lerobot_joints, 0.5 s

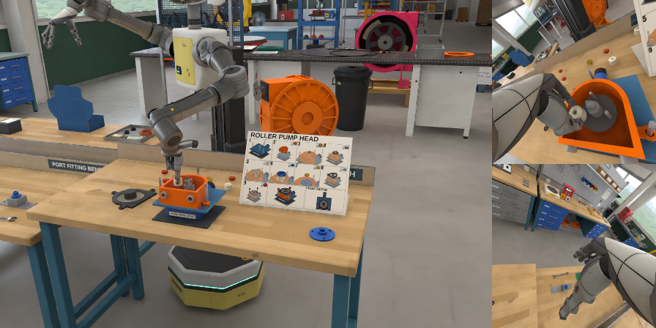R joints 112 33 -69 68 -102 89 -122, 673 58 1465, 0 0 -100, 100 0 0, 104, tips 9 -10 133, 25 112 135, 7 113 135, -11 113 131. L joints 28 78 -40 76 118 -91 -117, 453 590 1007, 0 0 -100, 41 91 0, 14, tips 15 -30 134, 16 -73 135, 7 -49 68, -11 -47 60. Torso joints 913. Base. Camera 1055 2022 1638, -50 -79 -35, -84 54 -2
{"right_j1.pos": 111.9, "right_j2.pos": 33.3, "right_j3.pos": -68.8, "right_j4.pos": 68.0, "right_j5.pos": -101.8, "right_j6.pos": 88.6, "right_j7.pos": -121.6, "right_grip.pos": 100, "right_thumb_x.pos": 8.8, "right_thumb_y.pos": -10.0, "right_thumb_z.pos": 133.1, "right_index_x.pos": 24.9, "right_index_y.pos": 112.2, "right_index_z.pos": 134.9, "right_middle_x.pos": 6.5, "right_middle_y.pos": 112.7, "right_middle_z.pos": 135.3, "right_ring_x.pos": -11.4, "right_ring_y.pos": 113.1, "right_ring_z.pos": 131.3, "left_j1.pos": 27.8, "left_j2.pos": 78.1, "left_j3.pos": -40.1, "left_j4.pos": 76.0, "left_j5.pos": 117.9, "left_j6.pos": -90.9, "left_j7.pos": -117.2, "left_grip.pos": 14, "left_thumb_x.pos": 15.2, "left_thumb_y.pos": -30.3, "left_thumb_z.pos": 134.0, "left_index_x.pos": 16.1, "left_index_y.pos": -73.0, "left_index_z.pos": 135.1, "left_middle_x.pos": 7.1, "left_middle_y.pos": -48.7, "left_middle_z.pos": 67.6, "left_ring_x.pos": -10.9, "left_ring_y.pos": -46.9, "left_ring_z.pos": 60.3, "t1.pos": 913.1, "forward.pos": 0.0, "left.pos": 0.0, "turn_left.pos": 0.0}

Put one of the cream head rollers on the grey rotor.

{"right_j1.pos": 111.9, "right_j2.pos": 33.3, "right_j3.pos": -68.8, "right_j4.pos": 68.0, "right_j5.pos": -101.8, "right_j6.pos": 88.6, "right_j7.pos": -121.6, "right_grip.pos": 100, "right_thumb_x.pos": 8.8, "right_thumb_y.pos": -9.9, "right_thumb_z.pos": 133.1, "right_index_x.pos": 24.9, "right_index_y.pos": 112.2, "right_index_z.pos": 134.9, "right_middle_x.pos": 6.5, "right_middle_y.pos": 112.7, "right_middle_z.pos": 135.4, "right_ring_x.pos": -11.4, "right_ring_y.pos": 113.0, "right_ring_z.pos": 131.4, "left_j1.pos": 27.3, "left_j2.pos": 75.7, "left_j3.pos": -40.5, "left_j4.pos": 73.7, "left_j5.pos": 116.1, "left_j6.pos": -90.1, "left_j7.pos": -118.7, "left_grip.pos": 0, "left_thumb_x.pos": 12.3, "left_thumb_y.pos": -42.4, "left_thumb_z.pos": 130.9, "left_index_x.pos": 17.7, "left_index_y.pos": -61.3, "left_index_z.pos": 132.3, "left_middle_x.pos": 7.1, "left_middle_y.pos": -48.2, "left_middle_z.pos": 67.4, "left_ring_x.pos": -10.8, "left_ring_y.pos": -47.0, "left_ring_z.pos": 60.3, "t1.pos": 913.2, "forward.pos": 0.0, "left.pos": -0.1, "turn_left.pos": 0.0}
